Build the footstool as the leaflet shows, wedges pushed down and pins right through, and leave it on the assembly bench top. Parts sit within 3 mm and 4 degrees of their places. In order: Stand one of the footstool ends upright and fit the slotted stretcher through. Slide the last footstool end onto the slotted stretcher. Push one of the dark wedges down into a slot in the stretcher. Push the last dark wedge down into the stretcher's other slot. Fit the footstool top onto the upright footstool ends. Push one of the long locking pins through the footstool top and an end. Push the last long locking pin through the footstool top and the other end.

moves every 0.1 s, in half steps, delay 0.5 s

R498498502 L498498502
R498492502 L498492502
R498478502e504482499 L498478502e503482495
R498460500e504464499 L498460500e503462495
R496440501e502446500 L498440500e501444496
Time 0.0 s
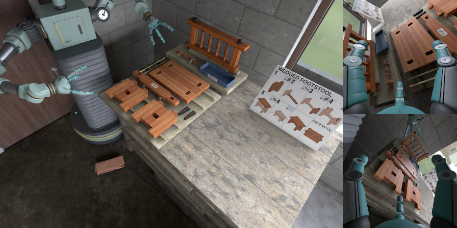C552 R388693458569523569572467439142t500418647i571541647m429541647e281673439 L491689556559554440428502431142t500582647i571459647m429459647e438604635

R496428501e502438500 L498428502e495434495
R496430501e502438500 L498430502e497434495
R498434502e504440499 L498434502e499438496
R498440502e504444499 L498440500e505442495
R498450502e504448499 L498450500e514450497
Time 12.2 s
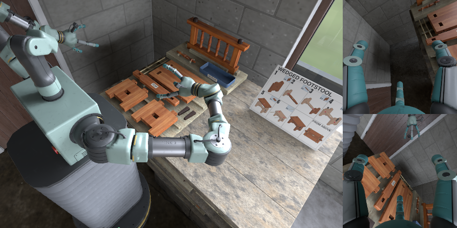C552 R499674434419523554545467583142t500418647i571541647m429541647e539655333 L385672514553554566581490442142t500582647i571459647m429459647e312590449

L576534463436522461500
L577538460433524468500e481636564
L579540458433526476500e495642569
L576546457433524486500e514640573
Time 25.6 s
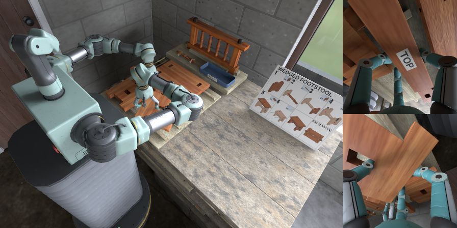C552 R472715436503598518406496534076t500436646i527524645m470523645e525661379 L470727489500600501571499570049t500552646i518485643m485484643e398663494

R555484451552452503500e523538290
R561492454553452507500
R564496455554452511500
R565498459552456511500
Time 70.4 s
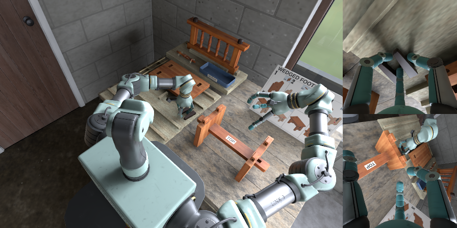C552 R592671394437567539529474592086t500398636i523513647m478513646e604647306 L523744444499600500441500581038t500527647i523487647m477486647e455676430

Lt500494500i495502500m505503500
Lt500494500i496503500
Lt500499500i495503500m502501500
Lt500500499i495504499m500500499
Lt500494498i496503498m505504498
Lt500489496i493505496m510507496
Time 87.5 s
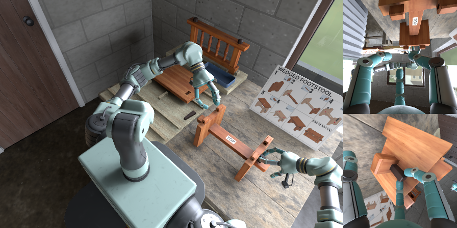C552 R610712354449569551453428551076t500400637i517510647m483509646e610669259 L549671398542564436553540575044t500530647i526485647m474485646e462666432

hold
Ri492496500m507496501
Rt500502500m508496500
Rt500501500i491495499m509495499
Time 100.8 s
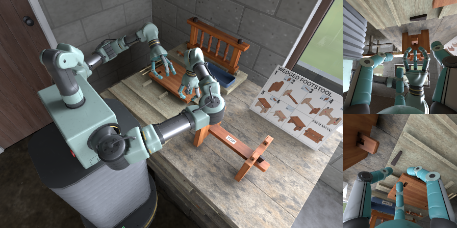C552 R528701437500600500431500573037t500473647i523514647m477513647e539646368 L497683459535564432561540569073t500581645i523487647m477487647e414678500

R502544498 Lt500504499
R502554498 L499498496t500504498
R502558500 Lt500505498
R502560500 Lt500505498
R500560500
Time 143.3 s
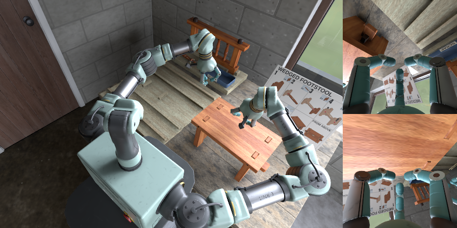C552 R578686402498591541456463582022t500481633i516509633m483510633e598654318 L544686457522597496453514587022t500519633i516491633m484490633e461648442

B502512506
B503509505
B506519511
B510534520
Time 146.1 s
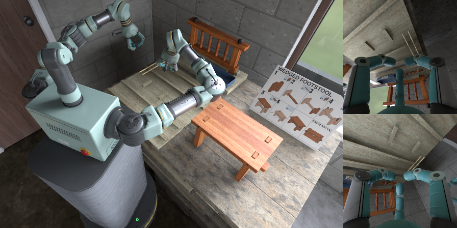C552 R500686480486591539435462566022t500481633i516509633m483510633e545654402 L452686524522597502431514571022t500519633i517491633m484490633e381648486

L506612525
L506616525
L506616525
L507616523
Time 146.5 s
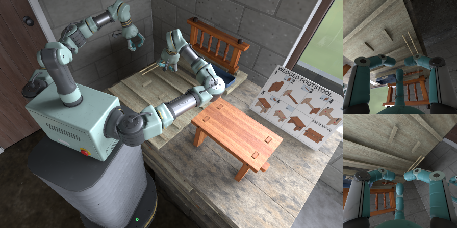C552 R500686480486591539435462566022t500481633i516509633m483510633e545654402 L452690525522597502431514571022t500519633i517491633m484490633e381652487

L508616525
L506616525
L505612521
L504602518
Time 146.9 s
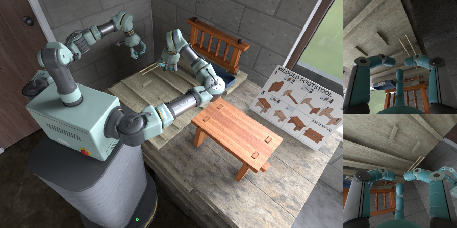C552 R500686480486591539435462566022t500481633i516509633m483510633e545654402 L453708529522597502431514571022t500519633i517491633m484490633e383662487

L502584510
L499564504
L498548498
L497534497
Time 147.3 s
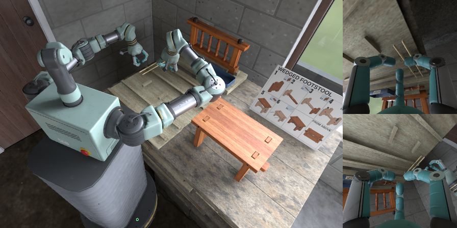C552 R500686480486591539435462566022t500481633i516509633m483510633e545654402 L455726534522597502431514571022t500519633i517491633m484490633e389672485

L497522497
hold
hold
hold
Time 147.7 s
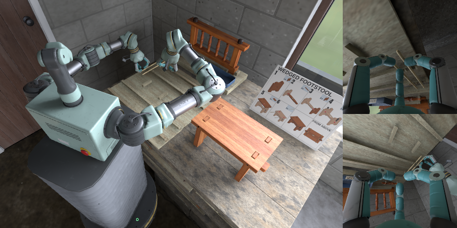C552 R500686480486591539435462566022t500481633i516509633m483510633e545654402 L455739536522597502431514571022t500519633i517491633m484490633e393678483

hold
hold
L497496495
L494496493
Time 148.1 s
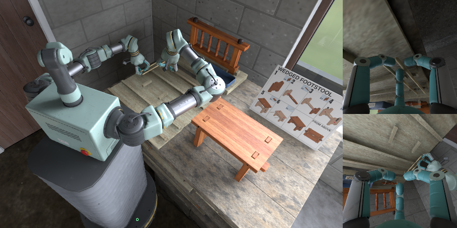C552 R500686480486591539435462566022t500481633i516509633m483510633e545654402 L455743536522597502431514571022t500519633i517491633m484490633e394679482

hold
hold
L497496495
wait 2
Lt500494500i496502500m504503500
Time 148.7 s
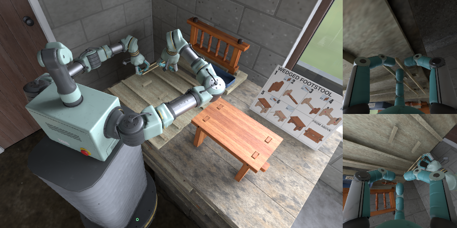C552 R500686480486591539435462566022t500481633i516509633m483510633e545654402 L455743536522597502431514571022t500519633i517491633m484490633e394679482

hold
Lt500495500i496502500m504503500
Lt500495500i496503500m505503500
Lt500500499i500501500m505503500
Lt500499498i498501498m502501498
Lt500497496i495503496m503502496
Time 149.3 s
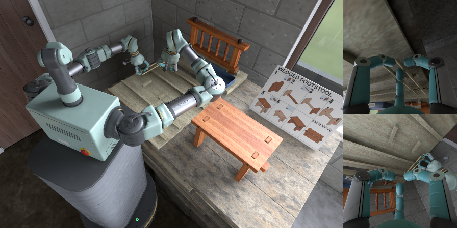C552 R500686480486591539435462566022t500481633i516509633m483510633e545654402 L455743536522597502431514571016t500515633i514492633m486492633e393679482

Lt500496497i496503497
Lt500496498m502502498
hold
hold
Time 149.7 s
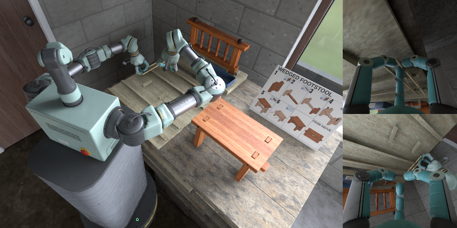C552 R500686480486591539435462566022t500481633i516509633m483510633e545654402 L455743536522597502431514571011t500514633i512493633m490494633e393679482

L497484497m501503499
L497466495
L494434493500498500500
L489408488
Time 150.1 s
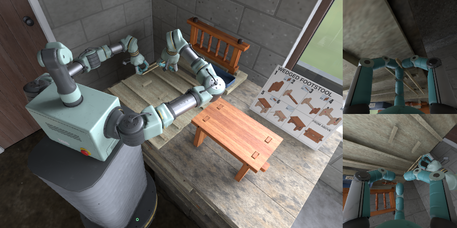C552 R500686480486591539435462566022t500481633i516509633m483510633e545654402 L455743536522597502431514571008t500513632i510493631m491494631e393679482

L472392473497494497500
R496498499 L451384453494488493500i499503499m500503499e398470520
R483514516 L430384433491484488500e369478521
R465532536 L418384418491480486500
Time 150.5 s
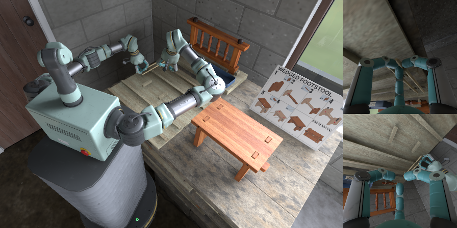C552 R500686480486591539435462566022t500481633i516509633m483510633e545654402 L455740536522597502431514571008t500513632i510493631m491494631e392678483

R451550556 L415392404488478484500
R443560568 L419398391488478484500
R440564573 L426410377488478484500
R438564573 L434420367488476482500
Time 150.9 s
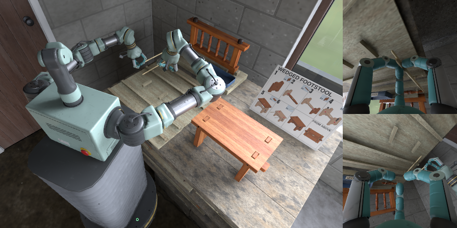C552 R499686481486591539435462566022t500481633i516509633m483510633e545654403 L450723530525597502428517567008t500513632i510493631m491494631e379672487

R438564573 L443432355486476483500
R438566573 L450440347486476483500
R440566573 L455446344486476483500
R440566573 L459450343486476485500t500496498i500503500m499503500
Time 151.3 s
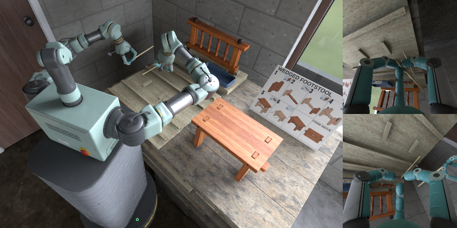C552 R492695490486591538435463566022t500481633i516509633m483510633e539659412 L438707516533594500422527557008t500513632i510493631m491494631e357670487

R440564573 L464456356488478484500
R440566571 L470464373489482486500
R440566573 L481474412
R440566573 L488484447495494495500
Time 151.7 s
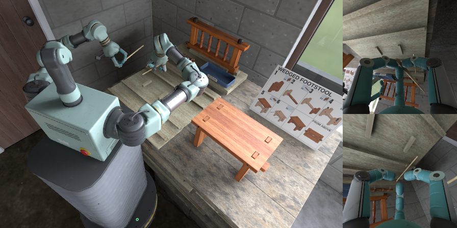C552 R482705502486591538435463566022t500481633i516509633m483510633e529665422 L430698494542591500419537545008t500513632i510493631m491494631e342672483

R440566573
R440564573
R442562570
R445558565
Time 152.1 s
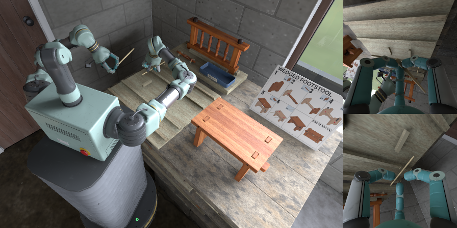C552 R473715514486591538435463566022t500481633i516509633m483510633e517671431 L425692474548587500418546534008t500513632i510493632m490494632e336675481

R459542546
hold
R492508508
L503498497
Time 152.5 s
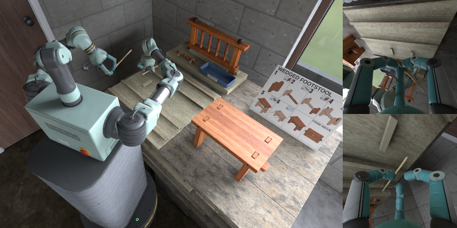C552 R464726525486591538435463566022t500481633i516509633m483510633e501675438 L424691471549587499418547532008t500513632i510494632m490494632e336675481

hold
L502498498
hold
hold
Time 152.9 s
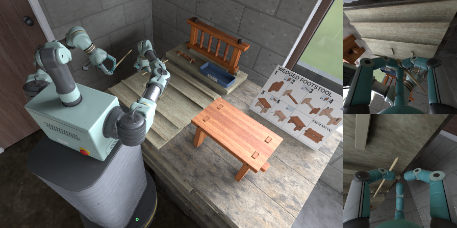C552 R459732532486591538435463566022t500481633i516509633m483510633e489677442 L424691471549587499418547533008t500513632i510494632m490494632e336675481

R503496493 L503498497
L505498497
hold
R503496493
hold
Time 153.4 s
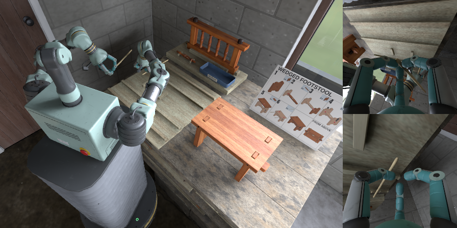C552 R459732532487591539435462566022t500481633i516509633m483510633e489677442 L424691471549587499418547533008t500513632i510494632m490494632e336675481

hold
hold
R501510496
R503524495
